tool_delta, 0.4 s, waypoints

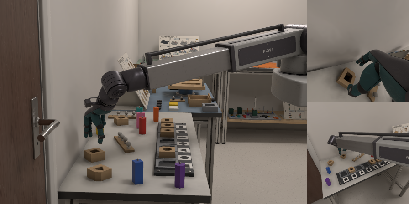R -199 423 1338, 0 100 1, -59 -1 80, 69, tips 15 6 122, 24 89 123, 6 89 123, -8 31 78, -18 32 70. Base. Camera 504, 0 22 98, 100 -2 0

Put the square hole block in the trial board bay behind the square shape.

R501498540500500500501t500500500i500500500m500499499r500499498l500500501 B500500500
